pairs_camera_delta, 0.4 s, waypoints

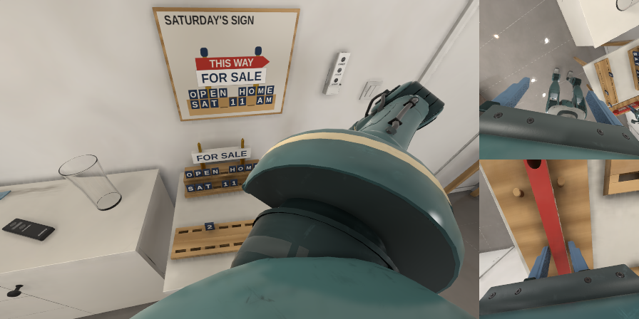R 303 158 753, 1 77 64, -98 15 -16, 35. L -387 105 42, 0 76 64, 53 -55 65, 110. Base. Head -58 40. Camera 648, 0 -77 -64

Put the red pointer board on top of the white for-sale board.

R: position x=+0 y=+1 z=+1 rotation rx=+0.1 ry=+0.0 rz=-0.1 grip=-35 | L: position x=+0 y=+0 z=+0 | base forward=+0 left=+0 turn_left=+0.0 | head pan=+0.1 tilt=+0.0
